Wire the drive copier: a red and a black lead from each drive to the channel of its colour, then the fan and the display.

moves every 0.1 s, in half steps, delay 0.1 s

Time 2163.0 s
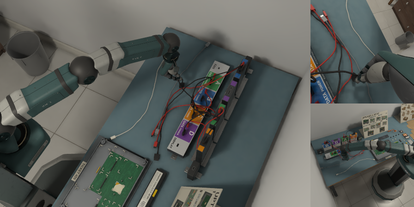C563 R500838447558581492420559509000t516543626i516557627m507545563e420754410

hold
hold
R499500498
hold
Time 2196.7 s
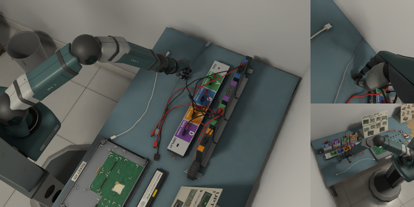C563 R508849457522596481568499573000t515537624i516555625m507545563e426733417

R496504501485476481500t501510497i502489496
R496504501485476481500
R496504501485476481500i502490496
R496502501486478483500
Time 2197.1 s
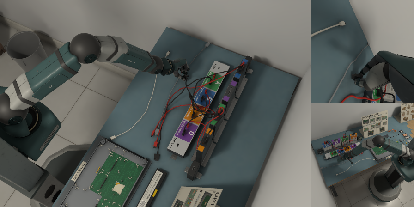C563 R507850457539589477553499585000t515537624i516554625m507545563e425732418

R497502500491488489500
Rt501510497i501491497
hold
R500500500500500500500
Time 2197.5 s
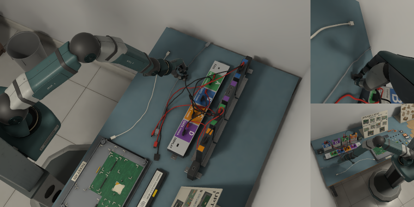C563 R507850457547585476546500589000t515537624i516555625m507545563e425733418

hold
hold
R500504500
R500508500
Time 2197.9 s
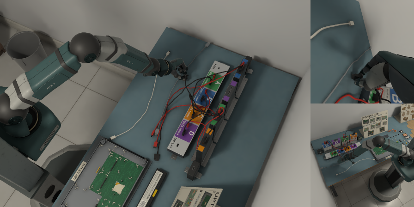C563 R507850457547585476546500589000t515537624i516555625m507545563e425733418

R500508500
R498506501
R496504501502506506500t502511496i502490496
R497504503507510512500t502513495i502488495
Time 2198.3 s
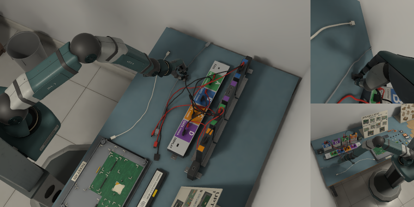C563 R507851457545586476547500588000t514537624i516555625m507545563e425733418

R497502503509514514500t503515495i503486494
R496502501509516514500t503517494i503484493
R498502501510516515500t504518493i503482492
R498502501510516515500t504520492i503480491
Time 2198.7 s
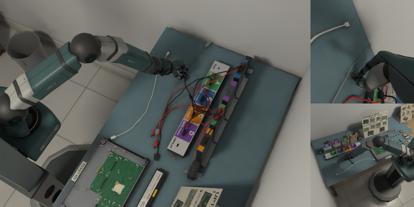C563 R506851457534591477557499582000t514538624i517555625m507545563e425733418

R498504501513520516500
R500502500515526519500t504518494i503482493
R500504500516530520500t505520492i504480491
R500504500517530517500
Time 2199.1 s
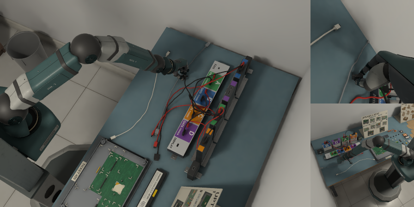C563 R506851458518597483570500571000t514538624i516555625m507545563e426734418

R500502497517530515500t505518493i504482492
R502502496519530513500t505520492i504480491
R502502496520530512500
R502502496519530510500t504514495i503486495
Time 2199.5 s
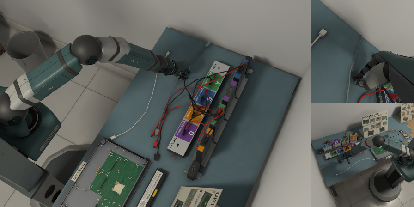C563 R505851458505600493584499554000t515538624i516554625m507545563e427734417

R502502496519530510500t503509497i501492497
R500500497516528510500
R500500497511518507500
R502498499
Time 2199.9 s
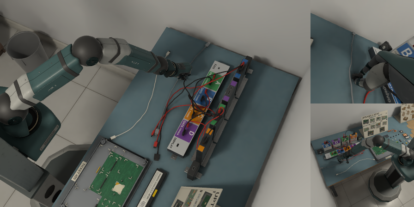C563 R505852458498600505593500537000t516537624i516555625m507545563e427734416

hold
hold
hold
R506496498491488495500t502512496i502487495
R509494495484476490500t502513496i502486495
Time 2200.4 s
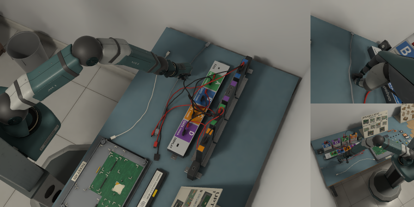C563 R505851458499600504593500537000t516537624i516555625m507545563e427734416

R511494494480470488500
R511494494480470488500
R509494495480470488500
R506496498481470487500
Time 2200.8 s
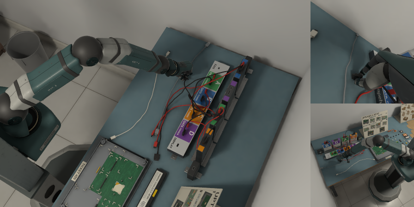C563 R508850456508599490582499557000t516537624i516555626m507545563e427734416

R502498499483472483500
R497500500485472481500
R496500501485472481500
R494502502484472480500
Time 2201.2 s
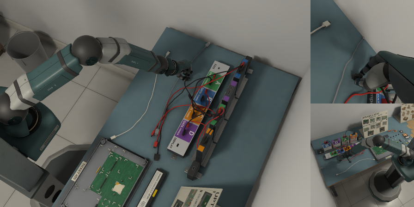C563 R509850455523595481568498573000t516537624i516555626m507545563e426733416

R494502502484474480500
R494502502484474480500
R496502501482474478500
R496502501484476480500
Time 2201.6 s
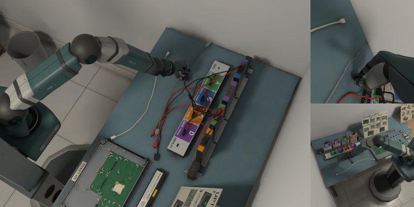C563 R508850456541588476552498585000t516537624i516555626m507545563e426733417

R497502500490486488500
hold
hold
R500502500500500500500
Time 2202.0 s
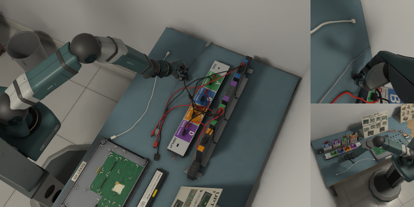C563 R508850456550583475544500590000t516537624i516555626m507545563e426733418

R500506500
R500508500
R500506500
hold
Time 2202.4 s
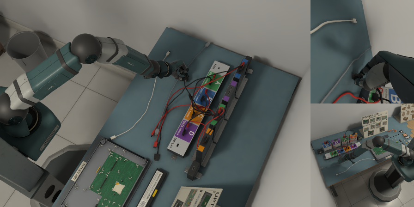C563 R508851456551583475544500590000t515537624i516555626m507545563e426734418

Rt502517494i503483493
R500504500t503520492i504480491
Rt503523490i504477489
Rt504527488i505473486
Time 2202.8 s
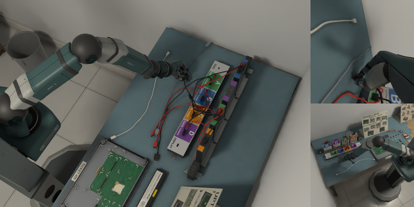C563 R508851456551583475544500590000t515538624i516555625m507545563e426734418

R499506498t504529486i506471484
hold
Rt505528486
hold
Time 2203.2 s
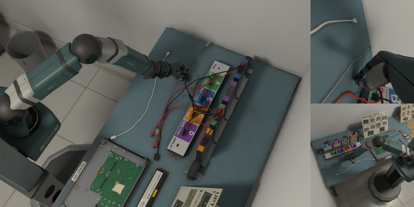C563 R508851456551583475544500590000t514539624i516555625m507545563e426734418

hold
R496506501
R494506502
R493506503
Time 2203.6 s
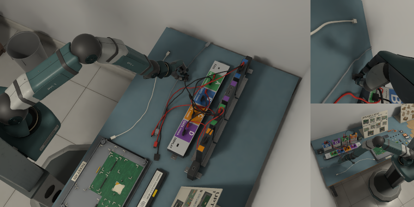C563 R508851456551583475544500590000t514539623i516554625m507545563e426734418

R491506505500498500500
R490506503
R491508502500500503500
R497506503504508512500t507528487
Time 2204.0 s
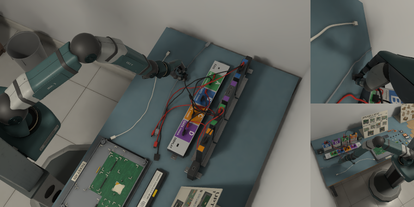C563 R506851457551583476544500590000t513539623i516555625m507545563e425733419

R500506503511518520500
R501504502513524523500
R500504500513524523500
R502506499514524520500t510528487
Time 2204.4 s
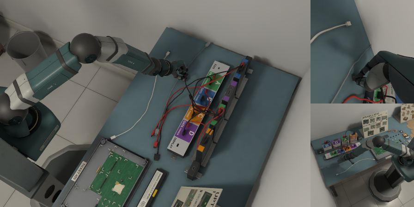C563 R506851457535591477556499583000t512539623i516554625m507545563e426733418

R502504499515524519500
R502504499514526517500
R503504497514526517500
R503504497513526516500
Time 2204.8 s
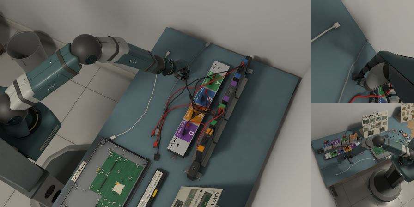C563 R506851457519596482570499571000t512539623i517554625m507545563e426734417

R503504497514526514500
R503504497516526513500
R500504497517528512500t511528487
R500504497519528510500
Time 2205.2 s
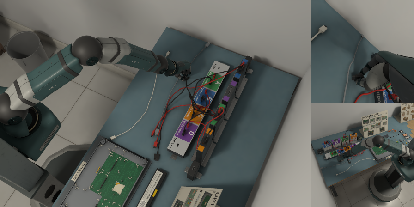C563 R506852457507599491582499557000t513539623i517554625m507545563e427734416

R502502496519530510500
R503502495519530510500
R503502495516528510500
R502502499511516507500t504522491i504478489m500500499
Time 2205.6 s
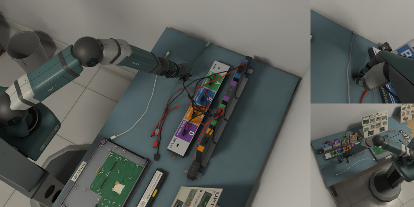C563 R506852456499600503593500538000t518538624i517554625m507545563e427735415

R502500499504506502500t502515495i503485494
Rt501513496i502487495
hold
R500500500i501486494
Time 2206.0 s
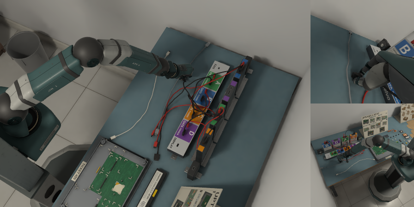C563 R507852456498600505594500535000t519537624i517555625m507545562e428735415

hold
hold
R500484500496496498500t501513495i502488495m500500501
R500466500493490498500t500512496i501489496
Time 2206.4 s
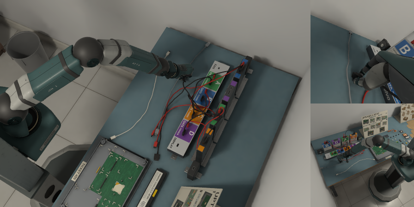C563 R507851456499600504593500536000t518537624i517555625m507545562e427734415

R497450497491484495500t500511496
R495438491487480493500t500510497
R493430482484476490500t500509497i502489496
R493428475480474488500
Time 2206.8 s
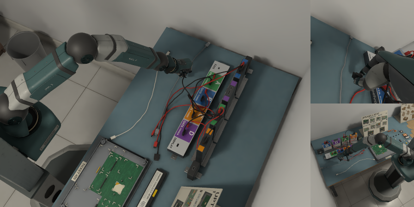C563 R506838454504600495587499549000t518537624i516555626m507545563e423724413

R492428471480474488500
R493428472480474488500i502490496
R497434471480474485500
R504442471481476482500t500509497
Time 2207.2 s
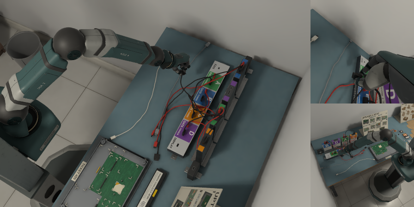C563 R505823448517597483575499566000t517537624i517555625m507545563e417713409

R513452466482478481500
R521460465482478478500
R523464465483480475500
R522466467483482475500
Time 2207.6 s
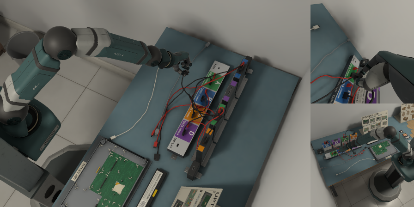C563 R509814441535590475563497577000t517537624i517555625m507545563e414707405

R522464467481482474500
R522466464480482475500
R523466465478484476500
R528468465480486478500
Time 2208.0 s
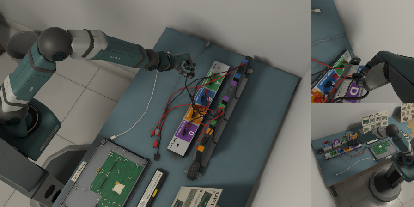C563 R515806433555578469552498585000t517537624i517555625m507545563e412704402

R550482460485494481500
R574498455489502486500
R590510452492506491500t499510497i501490497
R594512454495506491500t500513496i502488496
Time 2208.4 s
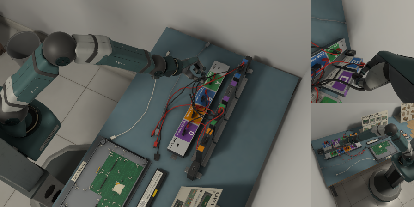C563 R529804424563568463551500586000t517537624i517555625m507545563e418710399

R592512454497508493500t500515495i502485495
R588512457498508494500t501517494i503483493
R578520463498506494500t501519493i503481492
R562526468497506497500t501521491i504479490
